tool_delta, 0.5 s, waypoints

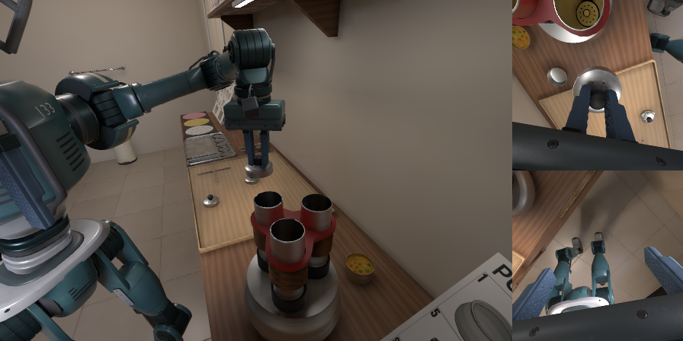R -221 120 109, 0 100 0, -31 0 -95, 110. L -13 225 458, -1 100 1, -96 -1 27, 19. Base. Camera 1364, -4 48 88, 100 8 0

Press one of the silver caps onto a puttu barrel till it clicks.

R500500500500500500500 L586459472500500500482 B500500500
